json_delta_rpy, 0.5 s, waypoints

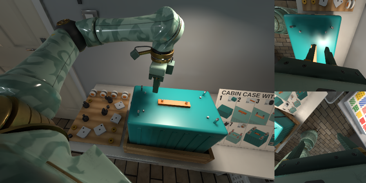R 415 -390 500, 0 0 -100, 0 -100 0, 110. L 446 189 327, 1 -1 -100, 94 33 1, 31. Base. Head 38 45. Camera 143 50 624, 56 43 -71, 61 -79 0

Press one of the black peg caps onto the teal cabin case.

{"right": {"position": {"x": 0.0, "y": -0.3, "z": 0.1}, "rotation": {"roll": 0.0, "pitch": -0.1, "yaw": 0.0}}, "left": {"position": {"x": -35.3, "y": 136.8, "z": -29.6}, "rotation": {"roll": 0.1, "pitch": 0.1, "yaw": -15.9}}, "base": {"forward": 0.1, "left": -0.2, "turn_left": 0.0}}
